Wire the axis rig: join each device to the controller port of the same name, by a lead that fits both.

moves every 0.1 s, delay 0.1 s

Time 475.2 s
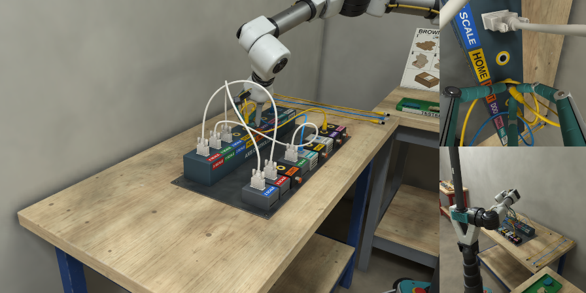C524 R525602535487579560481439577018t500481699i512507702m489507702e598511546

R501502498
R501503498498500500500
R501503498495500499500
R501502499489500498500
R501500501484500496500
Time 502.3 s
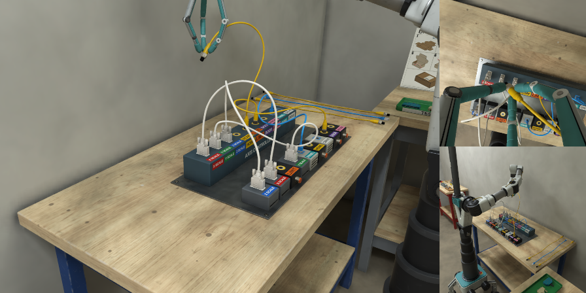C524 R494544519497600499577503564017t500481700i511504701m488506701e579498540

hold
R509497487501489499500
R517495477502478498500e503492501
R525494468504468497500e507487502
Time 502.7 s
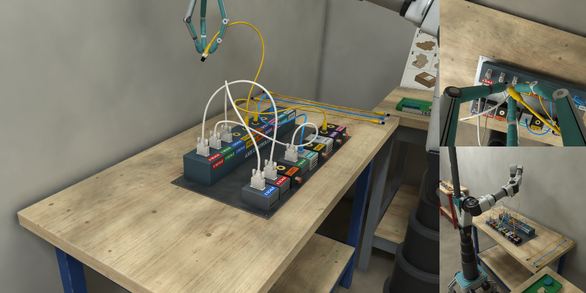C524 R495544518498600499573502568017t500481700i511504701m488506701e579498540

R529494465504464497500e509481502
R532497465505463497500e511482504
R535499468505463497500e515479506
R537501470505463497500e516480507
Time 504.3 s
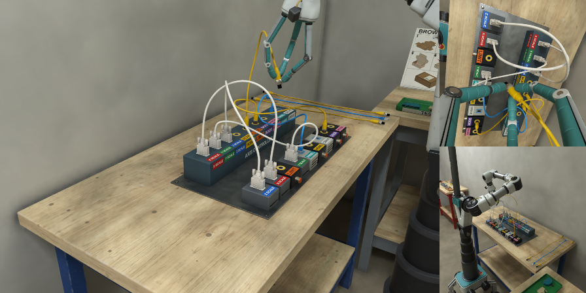C524 R541555487478594525439466571017t500481700i511504701m488506701e594486549

R515555491507491507500
R508558494506496507500
R505559495505499507500
R504559496505500507500
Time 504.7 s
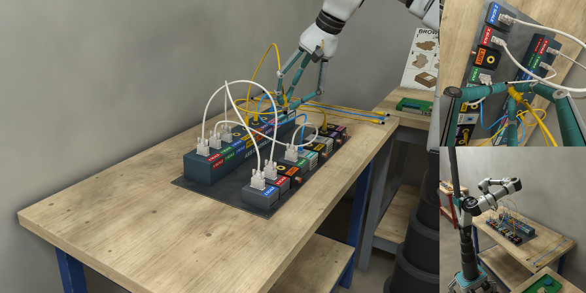C524 R545572485467589530435455561017t500481700i511504701m488506701e590489548

R504559496505500507500
R504558496505500507500
R503556496505500507500
R503549496504500506500
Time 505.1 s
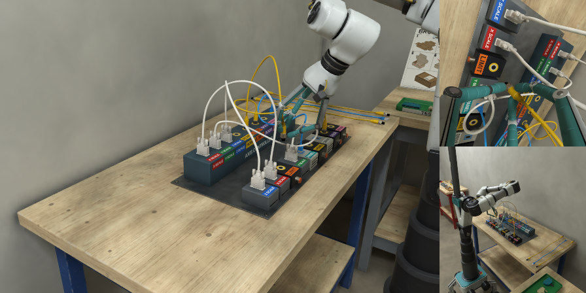C524 R546591485461585535439447559017t500481700i511504701m488506701e582497543

R502541497
R502529498502500503500
R501519499
R501510499
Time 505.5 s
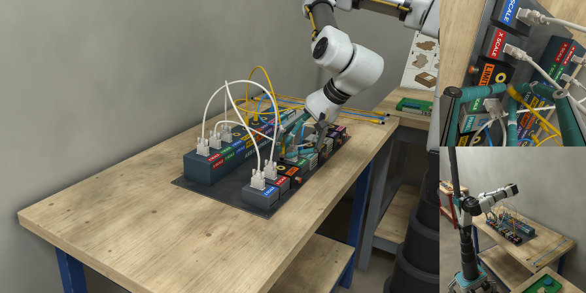C524 R546603484457582538441443557017t500481700i511504701m488506701e575505538

R501504499500500500500
hold
hold
hold
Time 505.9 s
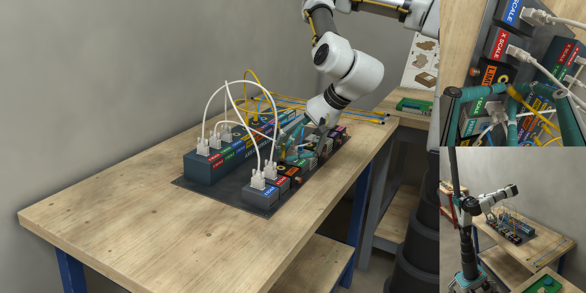C524 R546605485456582538442442557017t500481700i511504701m488506701e574507537

hold
hold
R500500498
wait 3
R500500499500500501500
R500502499500500502500
R500503499499500503500
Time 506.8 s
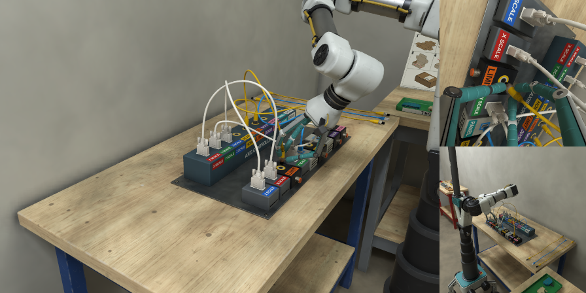C524 R546605484456582538442442557017t500481700i511504701m488506701e574508537

R500505499499500503500
R501505499
R501504499
hold
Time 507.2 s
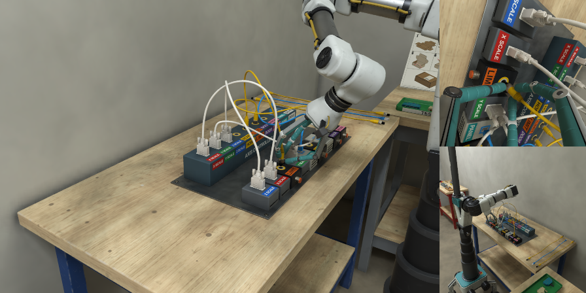C524 R546607485454581537443441558017t500481700i511504701m488506701e574509537

R500501498
hold
hold
hold
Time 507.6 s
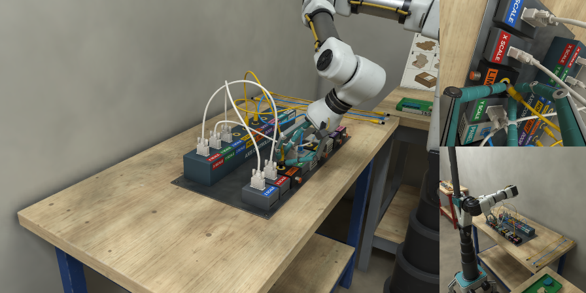C524 R546608485454581537443441558017t500481700i511504701m488506701e574509537

hold
R501500499
R501502499
R501503499
R501503499
R500502499
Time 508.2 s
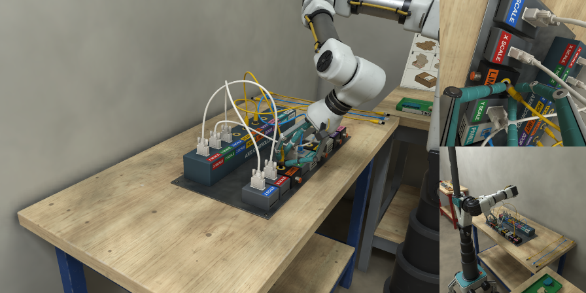C524 R546608485454581537443441558017t500481700i511504701m488506701e573510537

hold
hold
hold
hold
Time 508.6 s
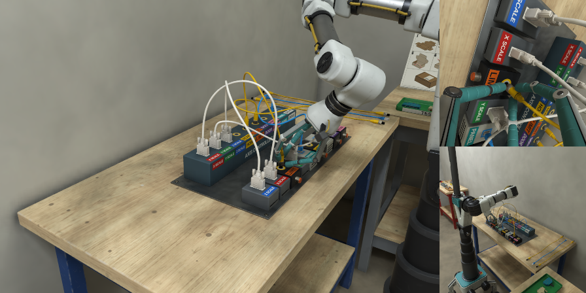C524 R546609485454581537444441558017t500481700i511504701m489507701e573510537

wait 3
R501501499
R501502498
R501503498499500499500
R501504498497500497500
R501503499493499493500
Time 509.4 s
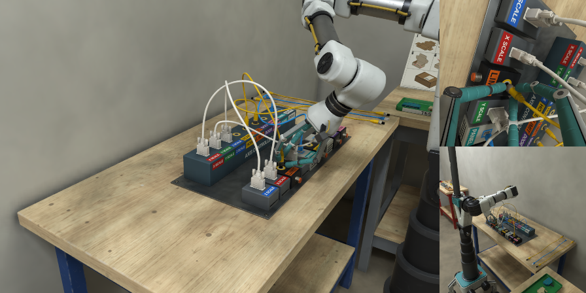C524 R546609484454581537443441558018t500481700i511505701m489508701e573511537

R500501500490499489500
R499499502487499486500
R498498502487499486500
R498500502489499488500
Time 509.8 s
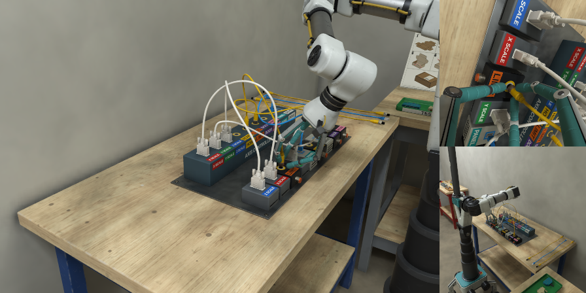C524 R546610484461587529438452562018t500481700i512505701m489510701e578510544

R498501500492499492500e517501518
hold
hold
hold
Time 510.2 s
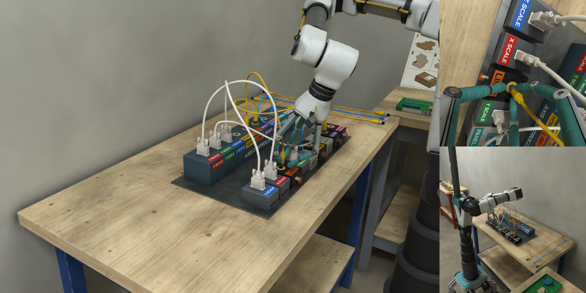C524 R546610484470593521434464565018t500481700i511505701m489509701e584510550

R500502499499500499500
hold
hold
hold
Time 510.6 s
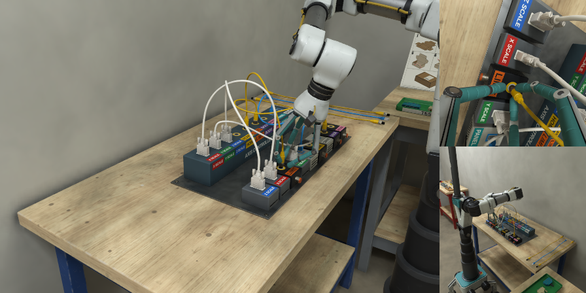C524 R546610484471594519433465566018t500481700i511505701m489509701e585510551

hold
hold
R500502499
R500503500
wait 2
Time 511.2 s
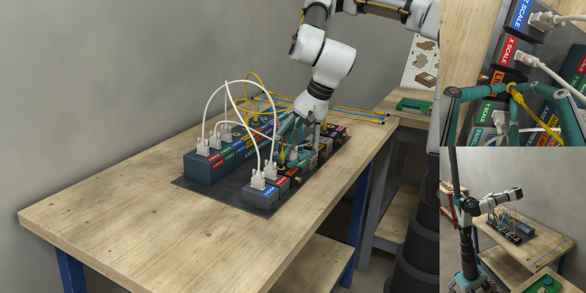C524 R546610484471594519433466566018t500481700i511505701m489509701e585510551

hold
hold
hold
hold
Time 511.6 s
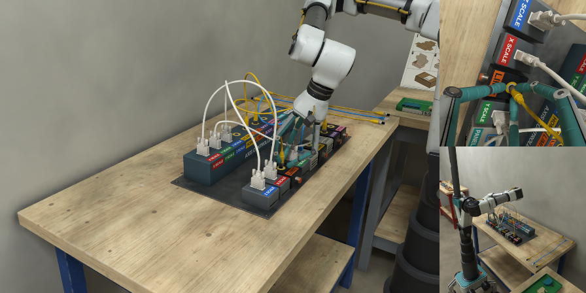C524 R546610484471594519433466566018t500481700i511505701m489509701e585510551

hold
Rt500501500i505505499m494500498
Rt500496499i510509498m489503497
Rt500496500i511510498m488503498
Ri507505499m495503500
Ri501500501m500500501
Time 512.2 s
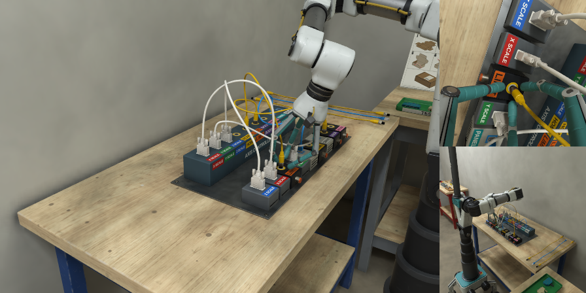C524 R546611485471594519433466566033t500478699i520512699m479511699e585511551

Ri498498501m502500501
hold
Rm501500500
hold
Ri500499500
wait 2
R500498499500500499500
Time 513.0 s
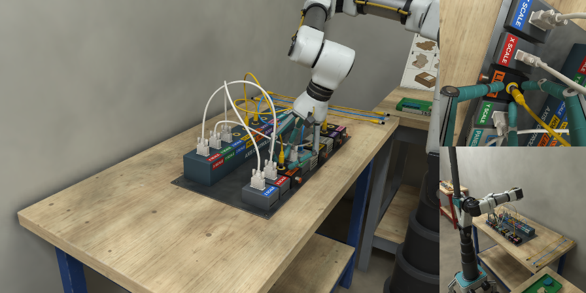C524 R546611485471594519433466566034t500477700i520511699m480512700e585511551

R498496500498500496500
R496493502496500493500
R494490504493500488500
R493488505490500485500
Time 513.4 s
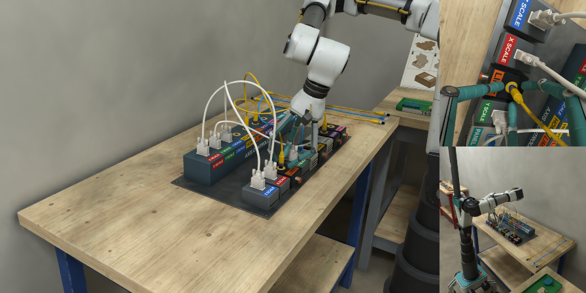C524 R546610485475595517431470567034t500477700i520511699m480512700e586511552

R491487505489499483500
R491487505489499484500
R492488504490499486500
R494491502492500489500
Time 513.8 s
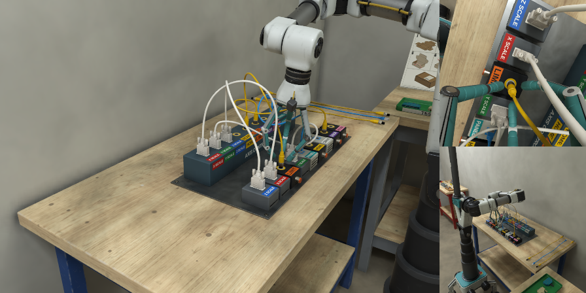C524 R544607486492600506428490568034t500477700i520511699m480512700e591512557

R497494500
hold
R500498499
hold
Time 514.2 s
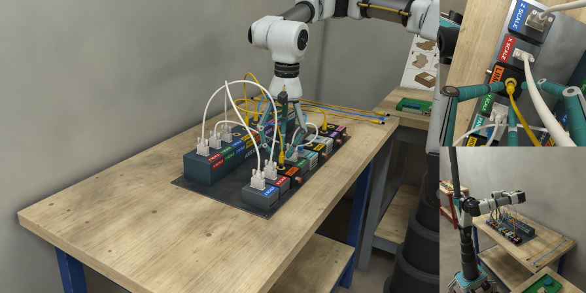C524 R544605486500600500427500569034t500477700i520511699m480512700e592515558

hold
R501500498t500505500i496498500m504498500
R503500497t500511500i491495500m509495500
Rt500512500i490494500m510494500
Rt500505498i494497498m506496498
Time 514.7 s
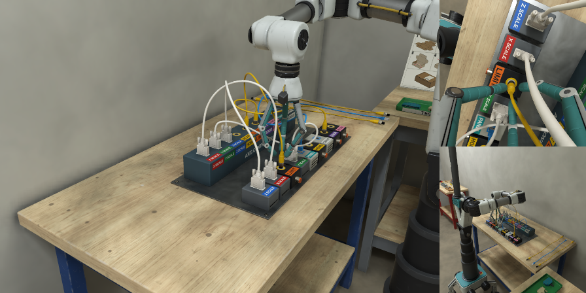C524 R544605486500600500427500569018t500485700i514508699m486508700e592515558

Rt500517493i479488491m522487491
Rt500529487i466480481m535480481
Rt500536482i457475473m542476473
Rt500533484i462477476m538478476
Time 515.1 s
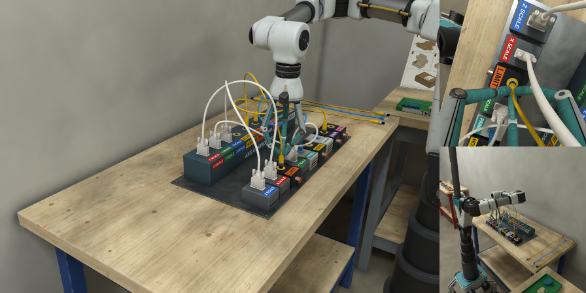C524 R544605486500600500427500569002t500492697i506505697m495503697e592515558

Rt500525490i471482484m529483484
Rt500521492i475484487m525485487
Rt500520492i476484488m524486488
Ri477485488m523486488
Rt500519493i478485489
Rm522487489
Rt500518493i479486489m521487489
R501500498i479486490m521488490
R501501498t500517493i480486490m520488490
R501504497i480487490
R501507497
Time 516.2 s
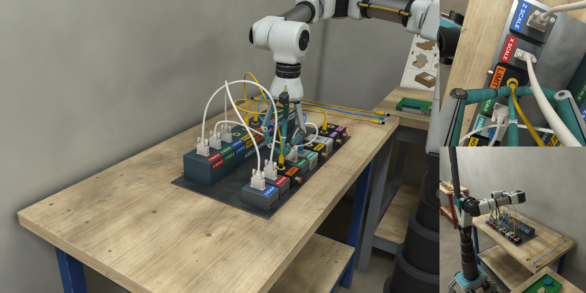C524 R544605486500600500427500569003t500492698i506505697m494504697e592515558

R501510498t500519492i477485488m523486488
R501512499t500522491i474482486m526484486
R501515499t500526489i470480483m530482483
R501517499t500527488i469480482m531481482
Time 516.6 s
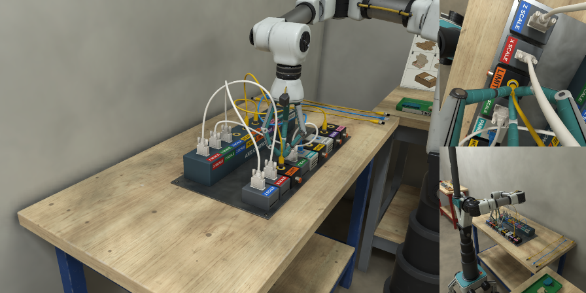C524 R544606486499600500427499569002t500492697i506505697m495504697e592515558

R501518499m531481482
R501516499i469480482
R501516499t500529487i467478481m534479481
Rt500531485i464477478m537478478
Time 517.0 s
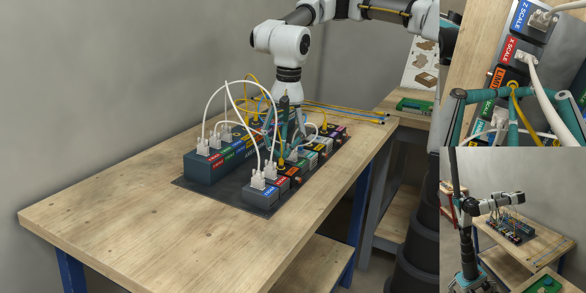C524 R544607486499600500427499569002t500493697i505505696m494504696e592516558

Rt500533484i462475476m539477476
Rm539476476
Rt500534483i461474475m541475475
hold
Rm540476475
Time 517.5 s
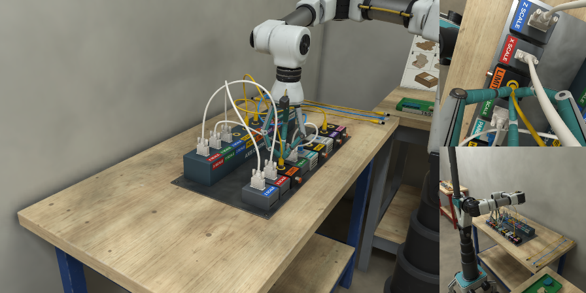C524 R544608486499600500427499569001t500493697i504506696m494504696e592516558

R500511499t500523490i472481485m529482485
R500507499t500502499i496494498m506496498
R500505499t500487502i513504503m488506503
R500502498t500485503i516506504m485508504
Rt500485503i517508505m484509505
R501499498t500495501i506503501
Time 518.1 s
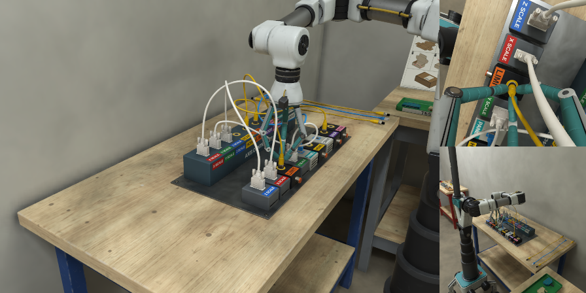C524 R544608486500600500427500569019t500481699i515508698m489506696e591517558

R501496498t500501500i500501500m499501500
R501494499i498499500m502499500
R501492499i499499500e502493500
R502490499
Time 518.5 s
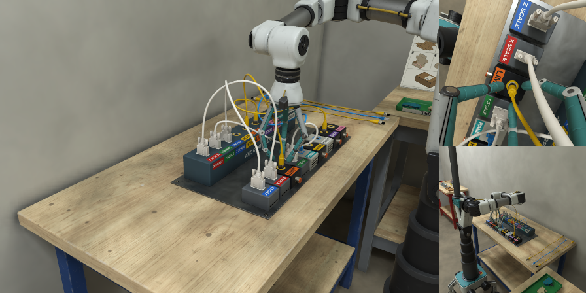C524 R544608486500600500427500569034t500477700i520512700m479512700e592516558

hold
hold
hold
hold
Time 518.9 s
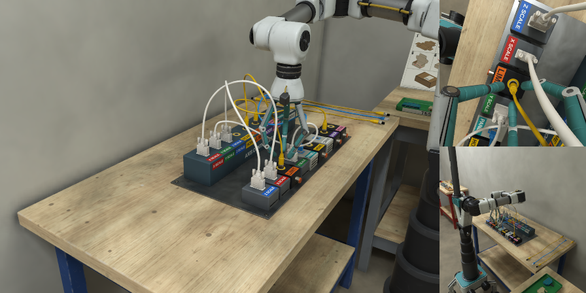C524 R545605486500600500427500569033t500478700i520511700m480512700e592514558

Rt500495500i504503500m496502500
Rt500489500i509505500m491505500
R500499499t500485500i513508500m487507500
Rt500484500i514508500m486508500
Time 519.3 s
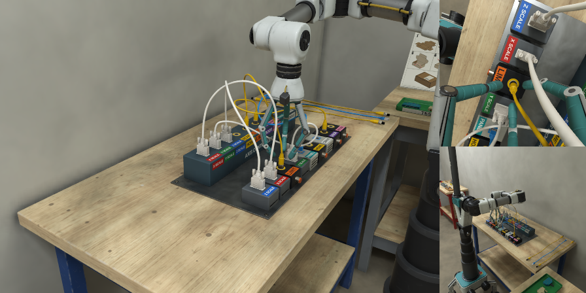C524 R545605486500600500427500569043t500472700i524514700m476514700e592514558

Rt500487500i512507500m489507500
R500499498
hold
hold
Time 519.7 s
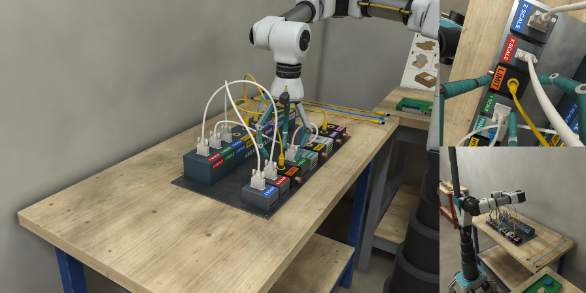C524 R545605486500600500427500569078t500454700i539523700m461523700e592514558

R500498498
R500495499
R500489499
R500480499
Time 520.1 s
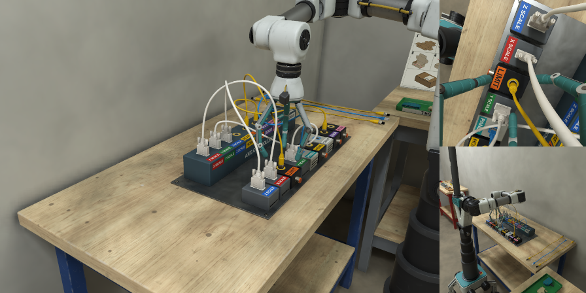C524 R545605486500600500427500569080t500454700i540523700m461523700e592514558

R501473498
R501467499
R500464498
R500463499499500499500
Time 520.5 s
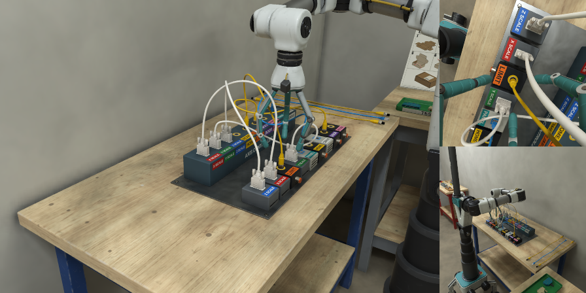C524 R545597486500600500427500569080t500454700i540523700m461523700e593510558

R500463499
R500463499
R500463498
R500463498499500499500e506482499
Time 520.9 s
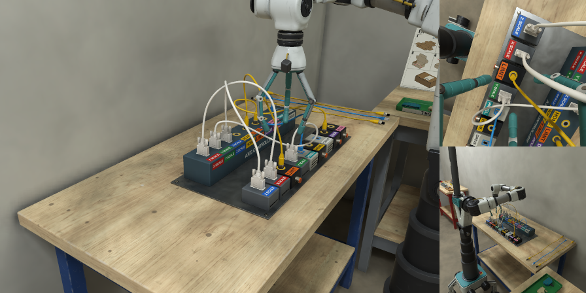C524 R545585486500600499427501569080t500454700i540523700m461523700e595506559

R500463498
R500462499
R500462499500500499500
R500461499500499499500
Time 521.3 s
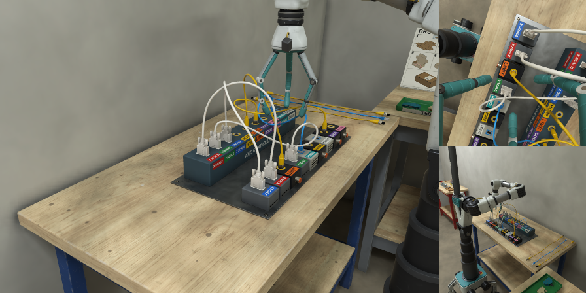C524 R545574486501600498427502569080t500453700i540523700m461523700e596500558

R501458498
R501453498500500499500
R501453498e507478496
R500456498
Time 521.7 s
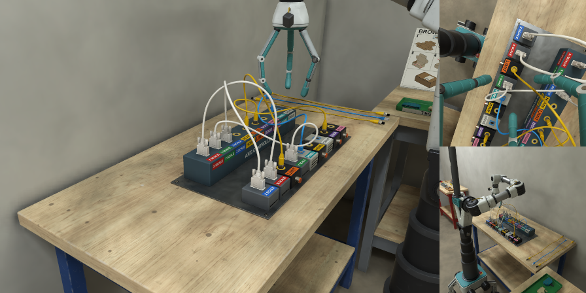C524 R545561486502600498427503568080t500453700i540523700m461523700e598494557

R500467498
R500480498
hold
hold
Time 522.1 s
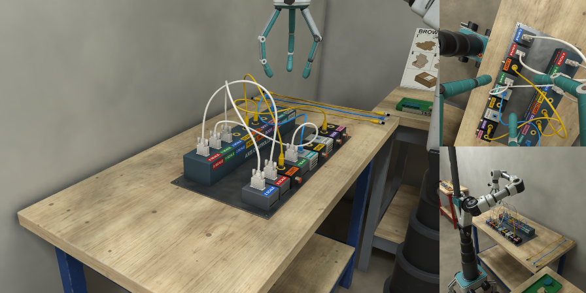C524 R545551486502600498427503568080t500453700i540523700m461523700e599489555

hold
hold
hold
hold
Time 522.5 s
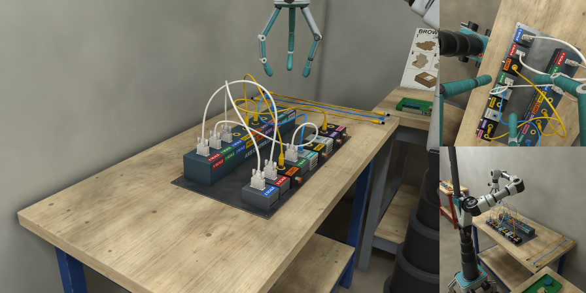C524 R545551486502600498427503568080t500453700i540523700m461523700e599488555

hold
B499495500
B498485500
B496473501
B495461501
B493452501
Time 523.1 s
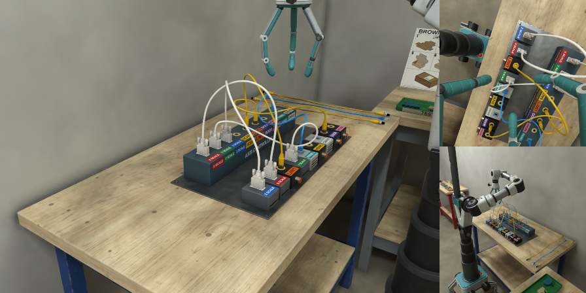C524 R547551488503600499427503568080t500453700i540523700m461523700e603488559

B492444500
B491439500
B491435501
B490433501
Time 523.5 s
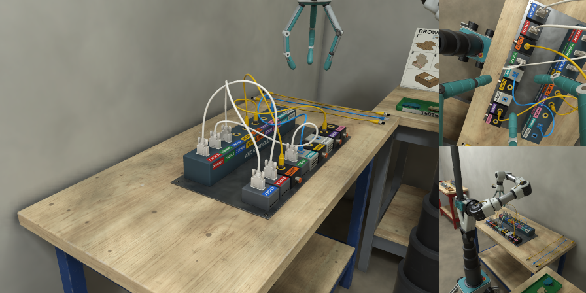C524 R564551506502600498427503568080t500453700i540523700m461523700e619489577

R500499498 B490432501
B490434501
B491437501
B492443500
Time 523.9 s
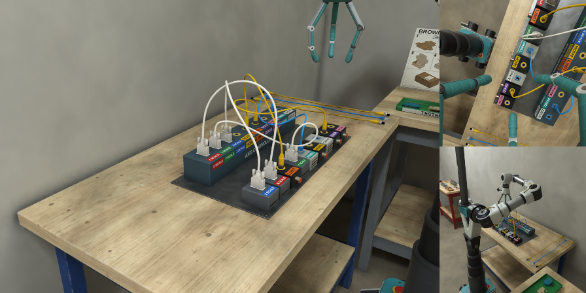C524 R583551527502600498427503568080t500453700i540523700m461523700e637488597

B493449500
B494458500
B495468501
R498499495500500500500 B497479501
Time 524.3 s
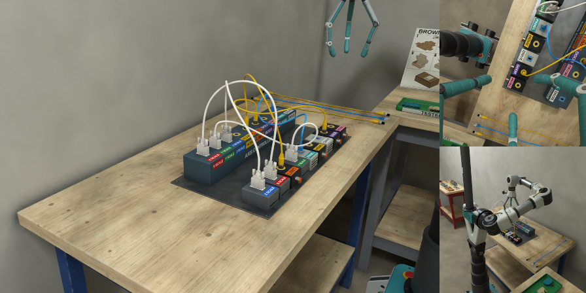C524 R599551544502600498427503568080t500453700i540523700m461523700e651488612

B498490500
hold
hold
hold
